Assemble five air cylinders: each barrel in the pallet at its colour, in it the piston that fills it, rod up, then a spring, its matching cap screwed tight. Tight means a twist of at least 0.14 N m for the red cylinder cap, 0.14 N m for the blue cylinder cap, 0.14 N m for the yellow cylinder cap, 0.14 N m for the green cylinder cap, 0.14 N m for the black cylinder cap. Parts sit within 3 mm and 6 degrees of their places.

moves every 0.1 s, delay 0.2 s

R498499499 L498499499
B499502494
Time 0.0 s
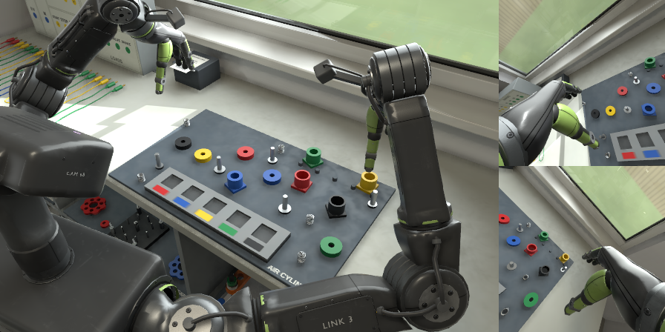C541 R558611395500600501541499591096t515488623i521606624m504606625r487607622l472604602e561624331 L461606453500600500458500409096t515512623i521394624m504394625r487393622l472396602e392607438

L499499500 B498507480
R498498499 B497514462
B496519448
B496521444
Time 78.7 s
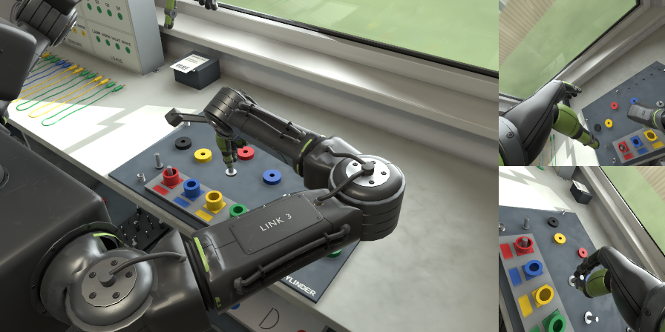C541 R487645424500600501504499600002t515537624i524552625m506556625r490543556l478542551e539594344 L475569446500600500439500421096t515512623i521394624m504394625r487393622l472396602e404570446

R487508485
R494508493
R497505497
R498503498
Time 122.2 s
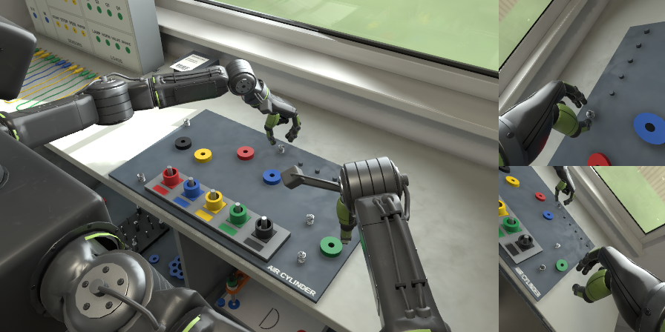C541 R544636369500600500529500596027t515526624i524568625m506568625r490541566l479539560e536598271 L521663470500600500408500461031t515476624i524431625m506430625r490460566l478461560e425616441

L498512499
L499506500
L499502500
hold
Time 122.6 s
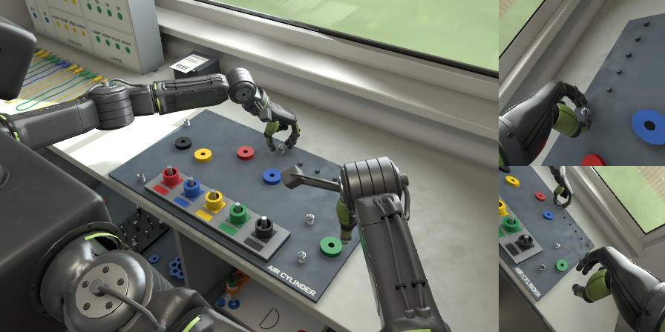C541 R544636369500600500529500596027t515526624i524568625m506568625r490541566l479539560e536598271 L521668470500600500408500461031t515476624i524431625m506430625r490460566l478461560e425618440

hold
hold
Lt500496500i500504500m500504500
hold
Li500504500
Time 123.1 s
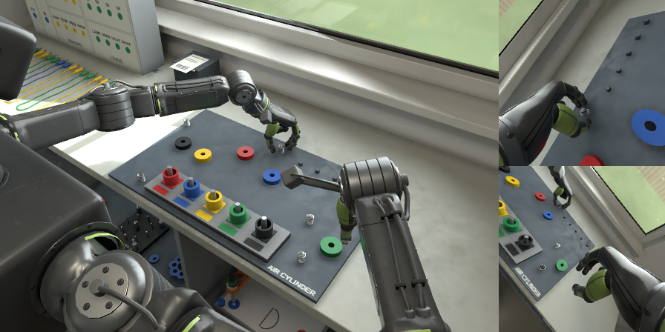C541 R544636369500600500529500596027t515526624i524568625m506568625r490541566l479539560e536598271 L521669470500600500408500461029t515475624i524431625m506431625r490460566l478461560e425618439

Lt500497500i500504500m500504500
Lt500497500i500504500m500504500
Lt500497500i500504500m500504500
Lt500497500i500504500m500504500
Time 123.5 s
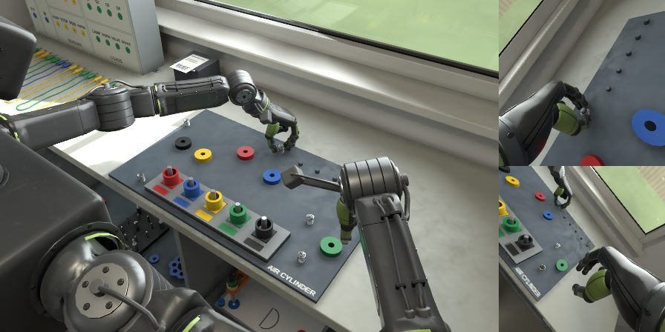C541 R544636369500600500529500596027t515526624i524568625m506568625r490541566l479539560e536598271 L521669470500600500408500461019t515471624i524437625m506436625r490460566l478461560e425618440

Lt500497500i500504500m500504500
Lt500497500i500504500m500504500
Lt500496500i500505500m500504500
Lt500501500i500501500m500504500
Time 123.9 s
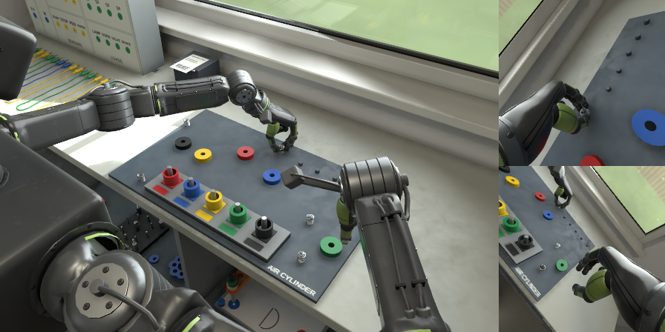C541 R544636369500600500529500596027t515526624i524568625m506568625r490541566l479539560e536598271 L521669470500600500408500461012t515468624i524441625m506441625r490460566l478461560e425618440

Lt500497499i499501499m500501499
Lt501492498i499502499m500502499r500500498l501500498
Lt501489497i499503499r500500497
Lt500492498m500502499l501500497
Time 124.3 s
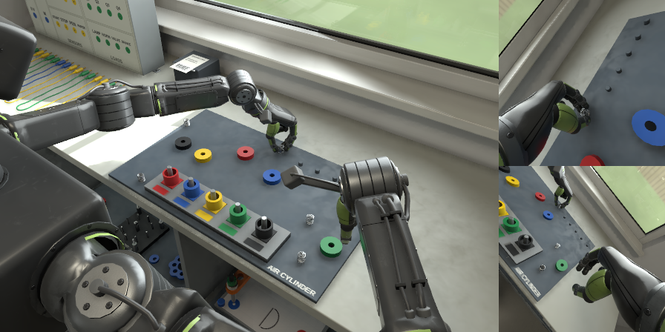C541 R544636369500600500529500596027t515526624i524568625m506568625r490541566l479539560e536598271 L521669470500600500408500461010t515468624i523442625m506442625r490460566l479461559e425618440

L498497499i499505498m499504498r500500497
L498492500t500493498r500500497l501500498
L497484499r500500497l500500498e499491504
L496475496t501492498r500500497l500500498e496486507
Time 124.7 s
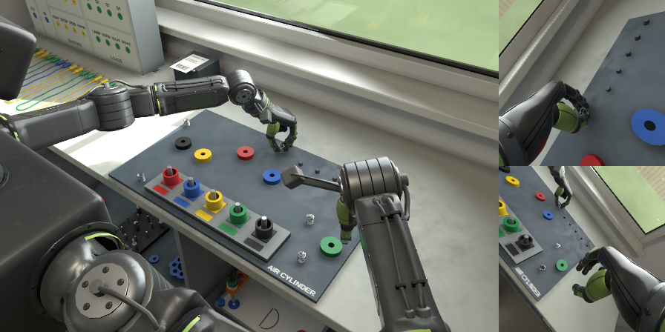C541 R544636369500600500529500596027t515526624i524568625m506568625r490541566l479539560e536598271 L521668470500600500408500461009t515466624i523442625m506442625r490460562l479461557e425618440

L491468489l500500498
L482467478r500499497l500499498
L475471469t501491498i499505499m500505499l500499498
L470477463t501490497i499506499m500505498l500499498
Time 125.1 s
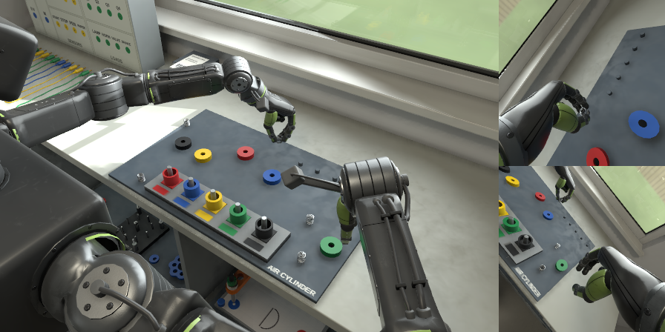C541 R544636369500600500529500596027t515526624i524568625m506568625r490541566l479539560e536598271 L517655465500600501408501461009t515466624i523442625m506442625r490460559l479460554e419612445

L468483460r499499499
L468488458499500501500i499506498l500499499e475496510
L468493457r500499499l500499499e478496508
L467495457
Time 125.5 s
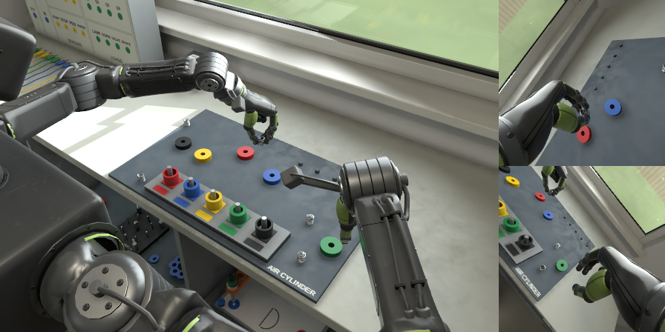C541 R543636369500600500529500596027t515526624i524568625m506568625r490541566l479539560e536598271 L504648448501600501408501461008t515466624i524443626m506443625r490459557l478459552e406611451

L466497457
L466498457r500498499
L468500459
L471503463
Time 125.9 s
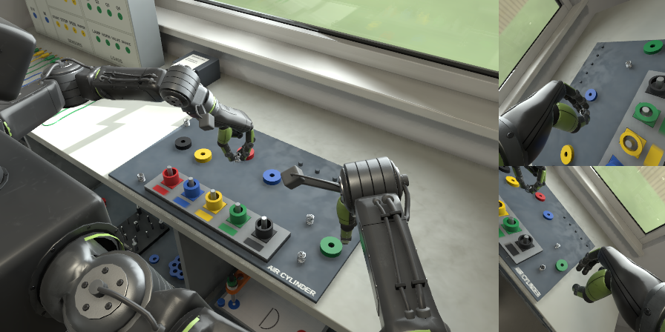C541 R544636369500600500529500596027t515526624i524568625m506568625r490541566l479539560e536598271 L490646430501600501408501461008t515466624i524443625m506443625r490458556l478458551e398611453

L477507471
L485510482e498503500
L493508491e499503500
L497504497e501502499
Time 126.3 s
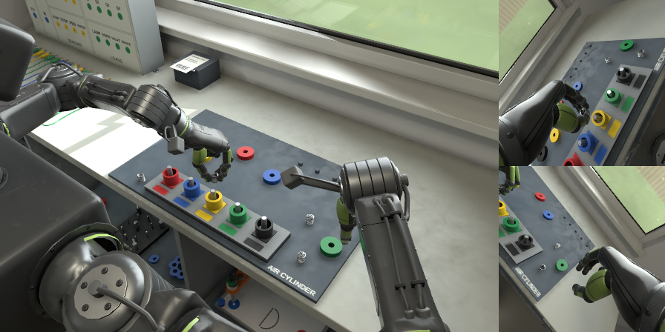C541 R544636369500600500529500596027t515526624i524568625m506568625r490541566l479539560e536598271 L480650417500600500408500461008t515466624i524443625m506443625r490457556l478458551e396614454

L499502499
L499501500
hold
L498500500
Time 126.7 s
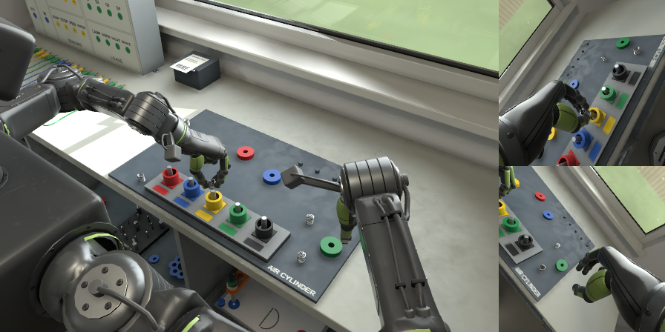C541 R544636369500600500529500596027t515526624i524568625m506568625r490541566l479539560e536598271 L480651417500600500408500461008t515466624i524443625m506443625r490457556l478458551e396614453

hold
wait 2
L499502499499500500500
L499504499498500499500
L499503500
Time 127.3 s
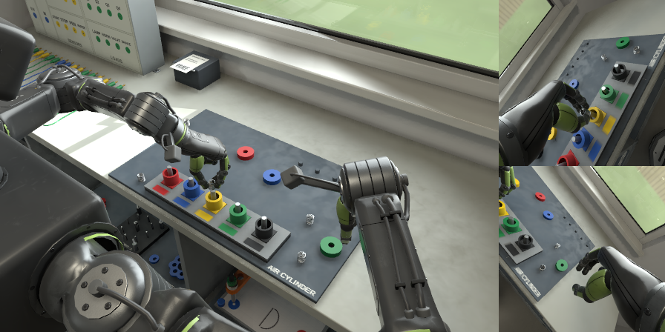C541 R544636369500600500529500596027t515526624i524568625m506568625r490541566l479539560e536598271 L480652417500600500408500461008t515466624i524443625m506443625r490457556l478458551e396615453

L498502500
L499502499
L499503499
L499502500
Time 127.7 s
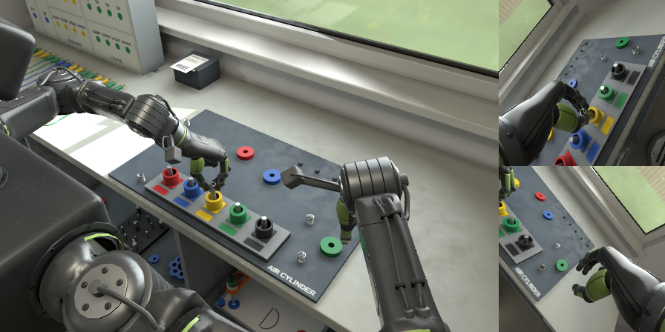C541 R544636369500600500529500596027t515526624i524568625m506568625r490541566l479539560e536598271 L480653417501600498408500461008t515466624i524443625m506443625r490457556l478458551e395616453

L498501500
L498501500
hold
L499499500
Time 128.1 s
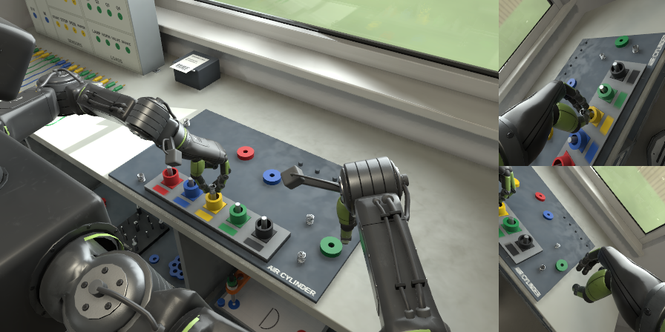C541 R544636369500600500529500596027t515526624i524568625m506568625r490541566l479539560e536598271 L480655416501600498408500461008t515466624i524443625m506443625r490457556l478458551e395617453

hold
L499499499
L499502499
L498506500
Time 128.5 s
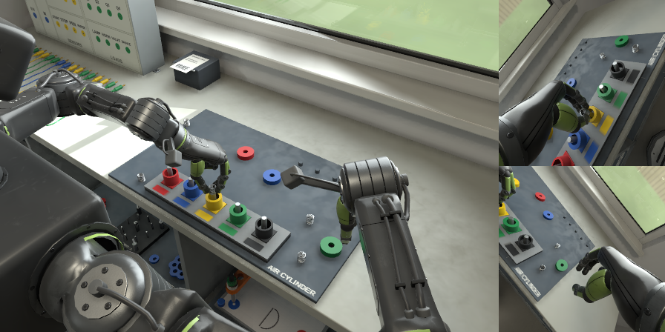C541 R544636369500600500529500596027t515526624i524568625m506568625r490541566l479539560e536598271 L480655417501600498408500461008t515466624i524443625m506443625r490457556l478458551e395617453

L498509500
L498510500
L499507500
L499503500
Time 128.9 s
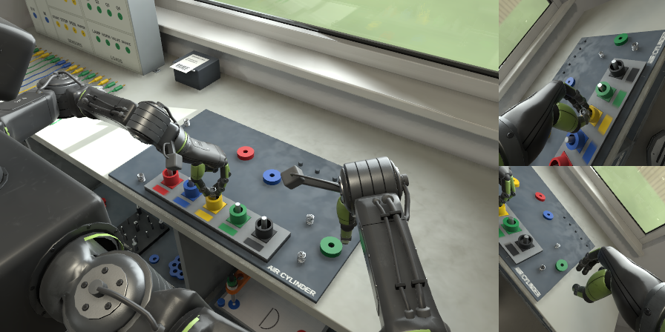C541 R544636369500600500529500596027t515526624i524568625m506568625r490541566l479539560e536598271 L480658416501600498408500461008t515466624i524443625m506443625r490457556l478458551e394619453

hold
hold
L499501500t500492498i499504499m500503499
L498499500t500497500i500501500m500501500
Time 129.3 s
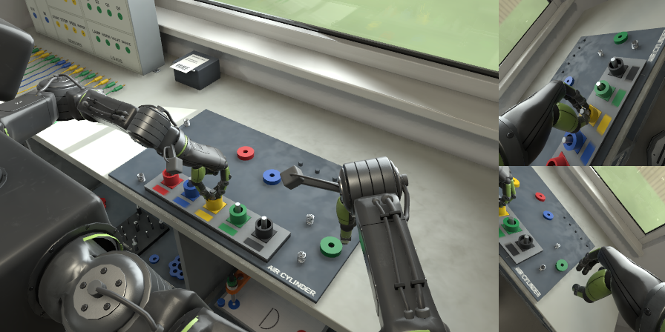C541 R543636369500600500529500596027t515526624i524568625m506568625r490541566l479539560e536598271 L480659416501600498408500461008t515466624i524443625m506443625r490457556l478458551e394619453

Lt500501500i500499500m500499500
L499498500t500503500i500497500m500497500
L499494500t500505500i500494500m500495500
L498488501t501510500i500487500m500488500r500502504l500502504
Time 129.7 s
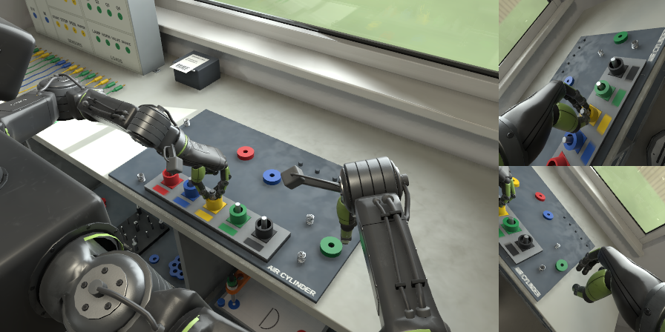C541 R544636369500600500529500596027t515526624i524568625m506568625r490541566l479539560e536598271 L480659417501600498408500461012t514468624i524442625m506441625r490457556l478458551e394619453

L496483507t501506500i500490500m500490500l500501503
L494481516500501500500i500494500m500494500r500502507l501502506
L489485531500502500500r500500504l500500503
L485492543500503500500r500500504l500500503
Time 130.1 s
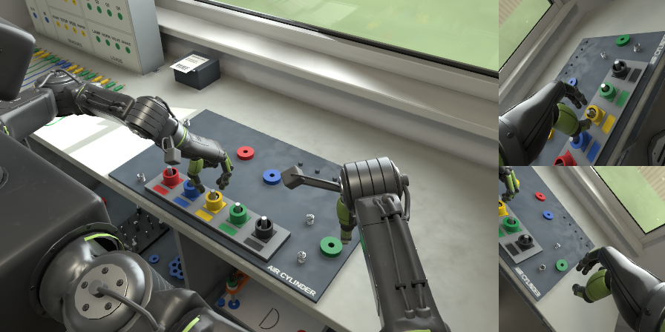C541 R544636369500600500529500596027t515526624i524568625m506568625r490541566l479539560e536598271 L479652420501600499408500461030t515476624i524431625m506430625r490459560l478460555e392616454

L483496549500504500500m501500500l500500502e462491503
L483499550500504500500r500500502
L483499551500504500500
L483499550500505500500r500501501l501500501
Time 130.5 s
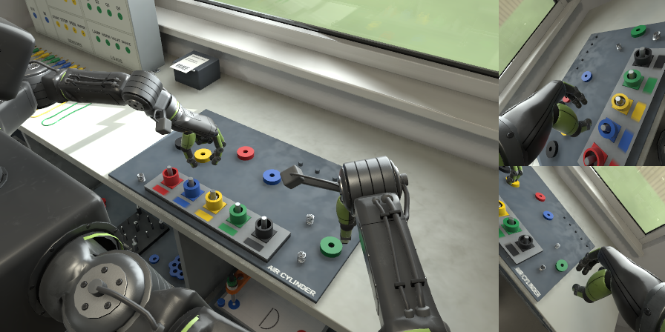C541 R543636370500600500529500596027t515526624i524568625m506568625r490541566l479539560e536597271 L473650441500600499406500467030t515476624i524431625m506430625r490459564l478460558e376612455

L483499550501505499500r500501501
L483500550501505499500
L482499552501505500500
L482500551501505500500
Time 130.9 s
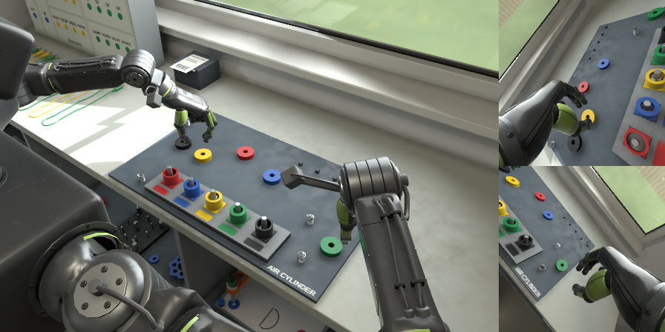C541 R544636369500600500529500596027t515526624i524568625m506568625r490541566l479539560e536598271 L466651463500600499403500474030t515476624i524431625m507430625r490460565l479460559e366611454

L483501550500505500500l500501501
L483503550500505500500
L484507549501504500500
L485510547501504500500e513501502
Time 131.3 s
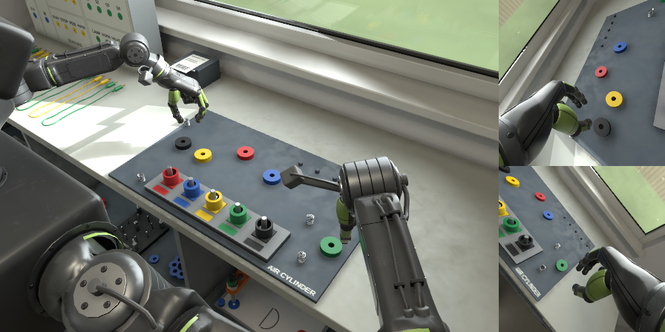C541 R543636370500600500529500596027t515526624i524568625m506568625r490541566l479539560e536598271 L459651486500600499402500481030t515476624i524431625m507430625r490460566l479461560e366612454

L487514537501503500500
L490517526501502500500
L494517514501501500500
L498512505
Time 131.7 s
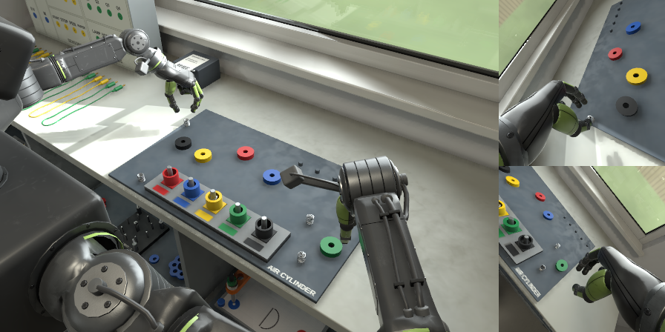C541 R543636370500600500529500596027t515526624i524568625m506568625r490541566l479539560e536598271 L453658502500600499401500486030t515476624i524431625m507430625r490460566l479461560e371613455

L499507500
L499503499
hold
hold
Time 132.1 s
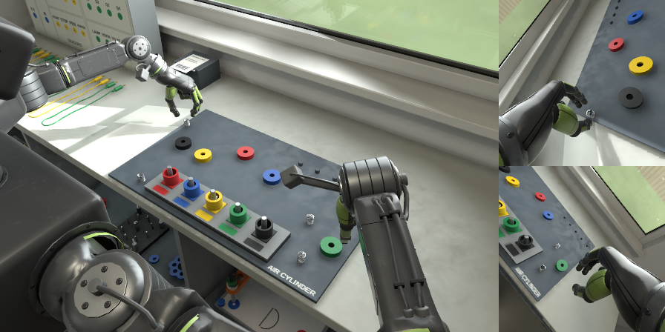C541 R543636370500600500529500596027t515526624i524568625m506568625r490541566l479539560e536598271 L453662504500600500401500486030t515476624i524431625m507430625r490460566l479461560e372615454

hold
hold
hold
L500499499
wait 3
L500502499
L500506499
L499510499
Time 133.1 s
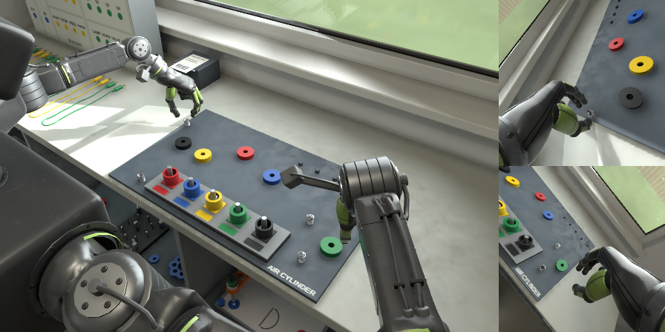C541 R543636370500600500529500596027t515526624i524568625m506568625r490541566l479539560e536598271 L453662504500600500401500486030t515476624i524431625m507430625r490460566l479461560e372616454

L499512499
L499508499
L500503499
hold
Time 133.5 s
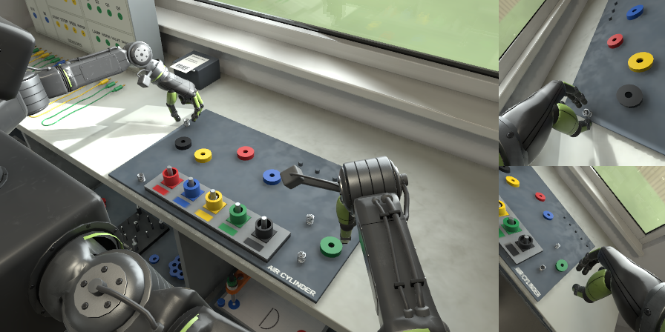C541 R543636370500600500529500596027t515526624i524568625m506568625r490541566l479539560e536598271 L453667504500600500401500486030t515476624i524431625m507430625r490460566l479461560e372618454

hold
hold
Lt500495500i500505500m500505500
hold
Lt500495500i500505500
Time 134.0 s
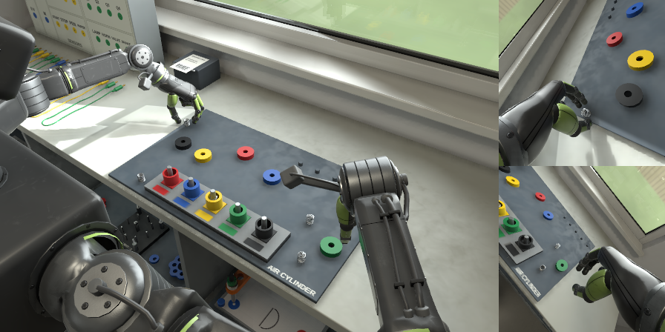C541 R543636370500600500529500596027t515526624i524568625m506568625r490541566l479539560e536598271 L454668504500600500401500486028t515475624i524431626m507431625r490460566l479461560e372618454

Lt500495500i500506500m500505500
Li500505500
Lt500496500i500506500m500505500
Lt500496500i500506500m500505500
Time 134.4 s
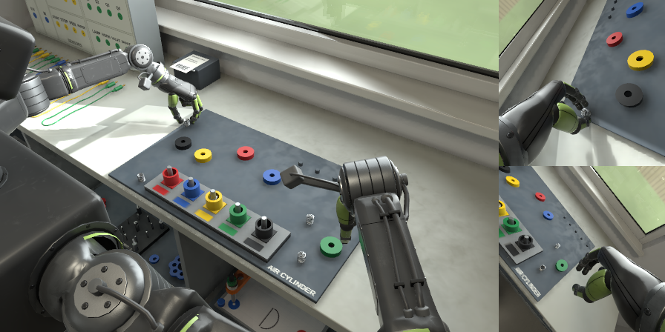C541 R543636370500600500529500596027t515526624i524568625m506568625r490541566l479539560e536598271 L454668504500600500401500486015t515468624i524439626m507438625r490460566l479461560e372618454

Lt499495500i500506500m500505500
Lt500498499i500502499m500500499
Lt500493498i499502499m499501499r500500499l500499499
Lt501488496i499503498m499503498r500500497l501500497
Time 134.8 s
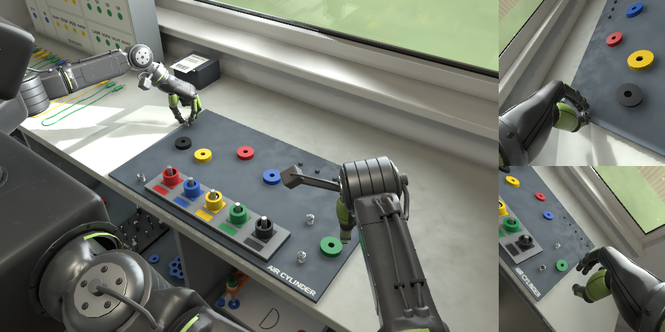C541 R543636370500600500529500596027t515526624i524568625m506568625r490541566l479539560e536598271 L454667503500600500401500486010t515467625i524443626m507441626r490460566l479461560e372618454

Lt501488496i499505498m499505498
Li499507498m500506498r500500497l501500497
L499496499m500507498r500500497l501500497
L499492499i498507498
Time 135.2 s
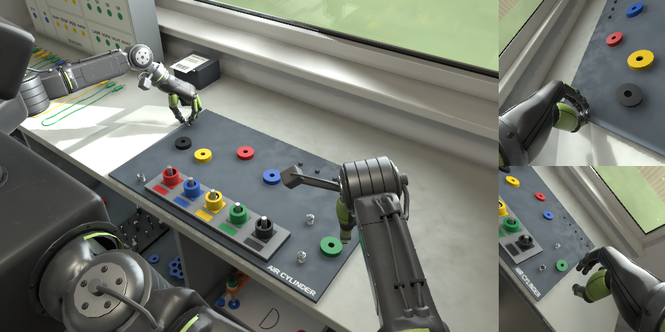C541 R543636370500600500529500596027t515526624i524568625m506568625r490541566l479539560e536598271 L454668504500600500401500486008t515465624i524442625m506440625r491460563l479461557e372618454

L499484498r499500497l500500498
L499476496
L499470487t502489497r500499497l500500498
L499468474e483486500
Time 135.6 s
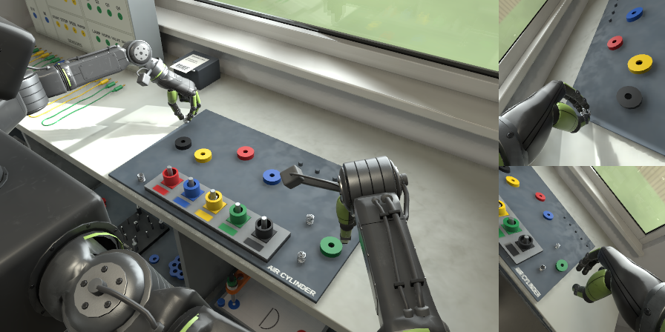C541 R543636370500600500529500596027t515526624i524568625m506568625r490541566l479539560e536598271 L453661503500600500401500486008t515465624i524443626m506442625r490460559l479461554e371615454

L499470462e477486498
L498477454m500505498r499499499l500499499e478491497
L498484450e480494496
L499489449e483494496
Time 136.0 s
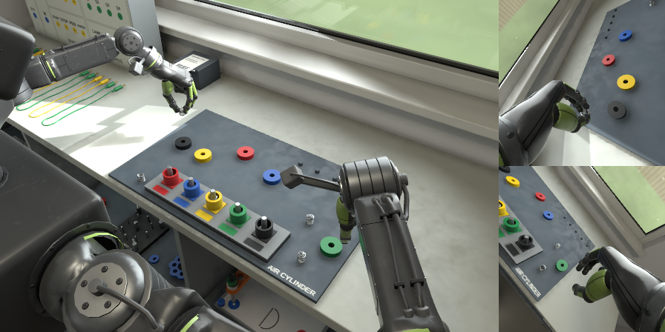C541 R543636369500600500529500596027t515526624i524568625m506568625r490541566l479539560e536598271 L453649488500600500401500486008t516466624i524443626m506442625r490459557l479461553e362610454

L499493448r500499499l500499499
L498494447
L498496447
L498498448
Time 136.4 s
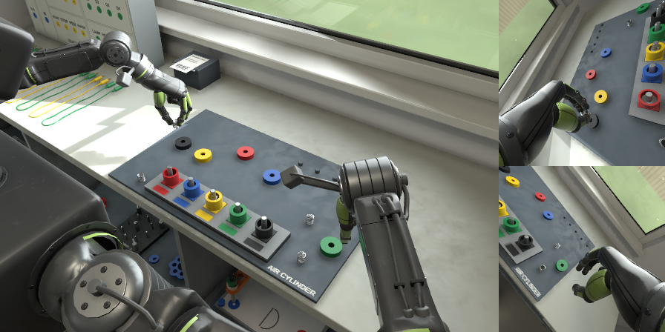C541 R543636370500600500529500596027t515526624i524568625m506568625r490541566l479539560e536598271 L453646465500600501401500486008t516466624i524443626m506442625r490458556l478459551e354608452

L499501451
L499503454
L499506465
L499509479
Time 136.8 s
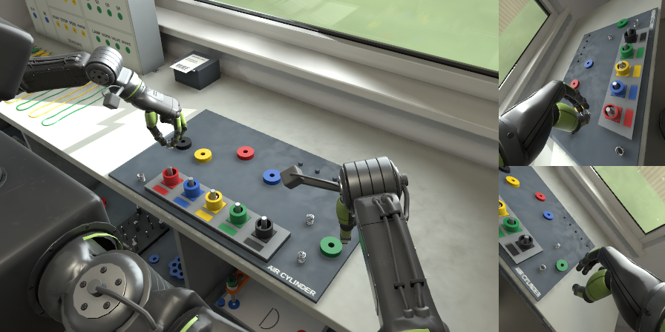C541 R543636369500600500529500596027t515526624i524568625m506568625r490541566l479539560e536598271 L452646444500600500401500486008t516466624i524443626m506442625r490458556l478459551e353609451

L499508490
L499505496
L499502499500501500500
L499501500
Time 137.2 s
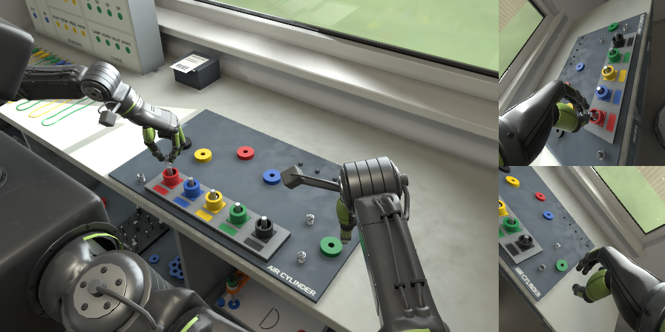C541 R543636370500600500529500596027t515526624i524568625m506568625r490541566l479539560e536598271 L452650438500600500401500486008t516466624i524443626m506442625r490458556l478459551e354611451

hold
hold
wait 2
L498501499
L498503498t500489497m500505497r500499499l500499500
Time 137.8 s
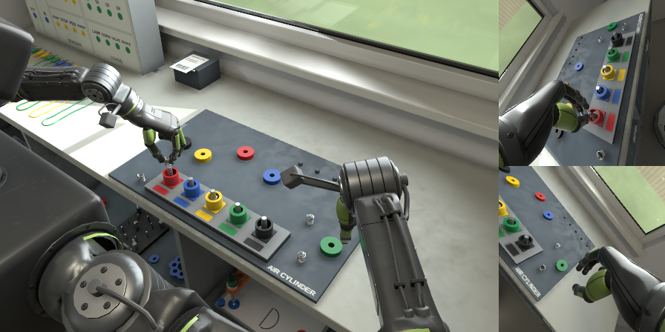C541 R543636370500600500529500596027t515526624i524568625m506568625r490541566l479539560e536598271 L452650438500600500401500486008t516466624i524443626m506442625r490458556l478459551e354611451

L499503499
L499502499
L499503499
L499503499
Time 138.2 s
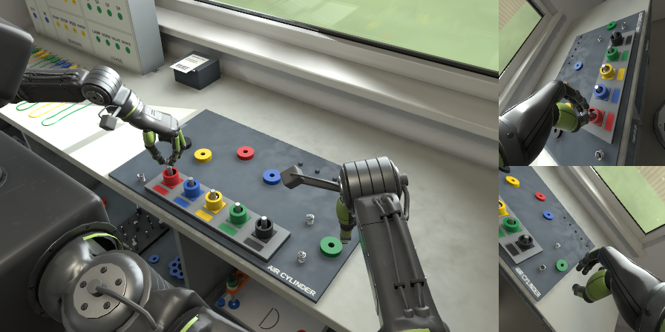C541 R543636370500600500529500596027t515526624i524568625m506568625r490541566l479539560e536598271 L452652438500600500401500486008t515466624i524443626m506441625r490457556l478458551e354612451

L499502500
L499501500
hold
hold
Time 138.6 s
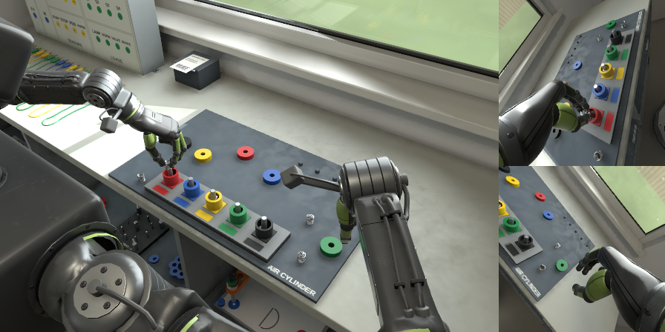C541 R543636370500600500529500596027t515526624i524568625m506568625r490541566l479539560e536598271 L452653438500600500401500486008t515465624i524443626m506441625r490457556l478458551e354612451

L499503499
L499507499
L498510499
L499510500501500500500e499500500
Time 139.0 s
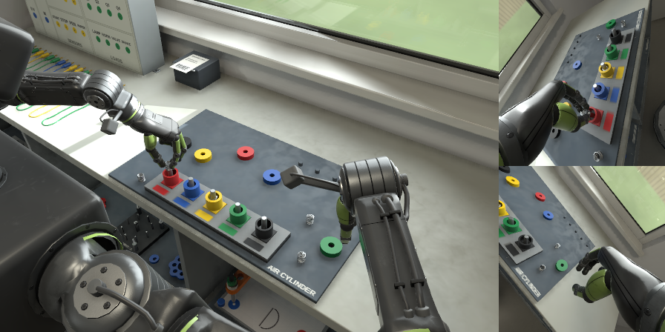C541 R543636369500600500529500596027t515526624i524568625m506568625r490541566l479539560e536598271 L452655437500600500401500486008t515465624i524443626m506441625r490457556l478458551e353613451

L499507500
hold
L499500499
hold
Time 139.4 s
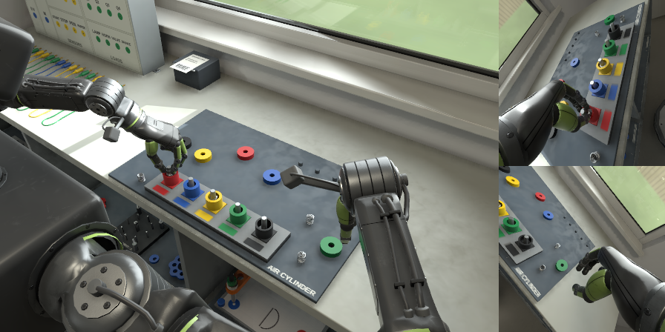C541 R544636370500600500529500596027t515526624i524568625m506568625r490541566l479539560e536598271 L452658438500600501401500486008t515465624i524443626m506441625r490457556l478458551e353613451

hold
Rt500498500i500502500m501501500 Lt501492497i499505498m500504498
L499498500t500497499i500502499m500501499
L499497500t500501500i500499500m500499500
Rm500501500 L499496500t500503500i500496500m500497500
L499494499t500505500i500495500m500495500
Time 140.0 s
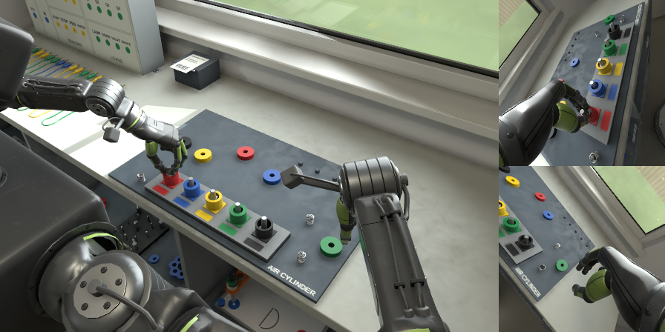C541 R543636370500600500529500596030t515524624i524569625m507569625r490541566l479539560e536598271 L452658438500600501401500486009t515466624i524443625m506441625r490457556l478458551e353613451

R498499500 L498489500t500511500i500486500m500488500r500502504l501502502
R495499502500499500500 L497480501500498500500t500508500i500490500m500492500r500501503l500501503
R490499505500498500500 L495473503500496500500t500504500r500502507l501502506
R482501510501495500500 L487468509500493500500r500501504l500500504
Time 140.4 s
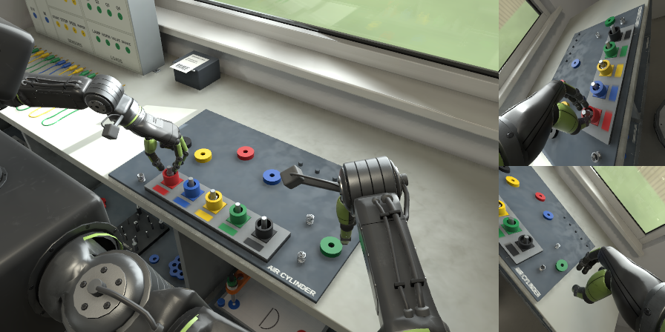C541 R543636370500600500529500596031t515524624i524570625m507570625r490541566l479539560e536598272 L452655438500600501401500486026t515474624i524434626m506432625r490458557l478459552e353611451

R476504514501491500500 L478467516500491500500l500500502
R473513515500487500500 L469472522500489500500r500500502l500500502
R473523515500485500500 L464480526499487500500
R478532512500484500500 L462486528499487500500r500500502
